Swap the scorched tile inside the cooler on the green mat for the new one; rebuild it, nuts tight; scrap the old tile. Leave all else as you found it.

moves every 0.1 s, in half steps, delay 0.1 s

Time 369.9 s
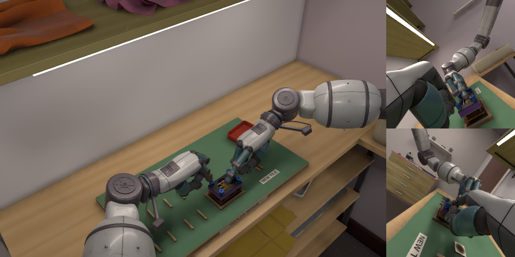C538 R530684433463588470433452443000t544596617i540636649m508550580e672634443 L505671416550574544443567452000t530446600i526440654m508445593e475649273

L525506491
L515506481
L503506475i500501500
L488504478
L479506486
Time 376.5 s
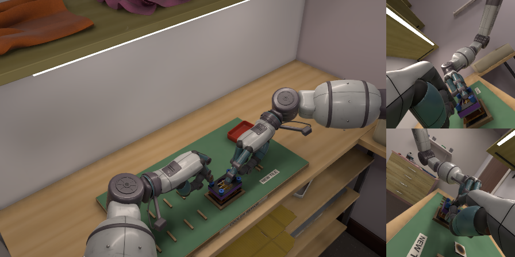C538 R530684433463588470433452443000t544596617i541636649m508550580e672634443 L506671416550574544443567452000t530446600i526442653m508445593e475649274

Ri497485504 L512508479i499500500
L502508477
L484506481
Ri497485505 L476506490i500503499
L473504505
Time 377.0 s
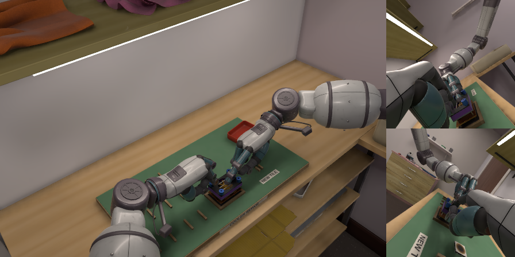C538 R530685433463588470433452443000t544596617i540636649m508550580e672634443 L508672412550575544443567452000t530446600i525439654m508445593e476649269

L477504519
L487504529i501505498
L498504531e497498527
L502494522i500504499
L504482509i500505499
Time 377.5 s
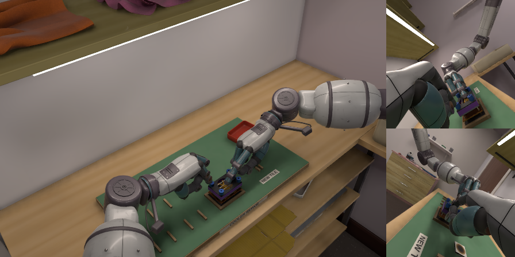C538 R530684433463588470433452443000t544596617i540636649m508550580e672634443 L504671415551574544443567453000t530446600i526442653m508445593e475649273

L516472487
L525470471i500499500
Ri497484505 L521480473i500498501
hold
hold
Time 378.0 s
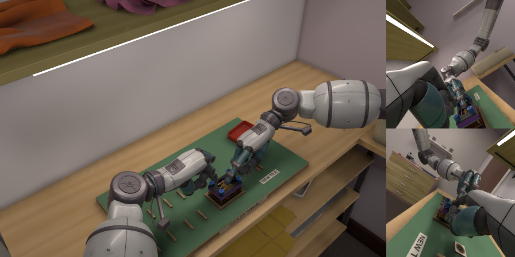C538 R530684433463588470433452443000t544596617i540636650m508550580e672634443 L508665412550575544443566452000t530447600i526442653m508445593e474647269

hold
hold
hold
R502490502 L479498478493500507500e478472482
R507464503 L459492455485500515500e462446463
